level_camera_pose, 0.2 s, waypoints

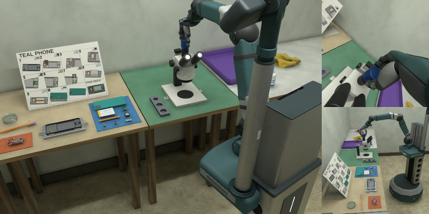R 109 630 1518, -1 100 1, -34 -1 94, 36, tips 16 19 124, 21 71 125, 4 70 125. Base. Camera 947, -1 56 83, 100 2 0
R527658629499600501466499594036t500500500i500500500m500500500 B500500500

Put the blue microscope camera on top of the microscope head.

R527658629499600501466499594022t502519496i500489498m501495499
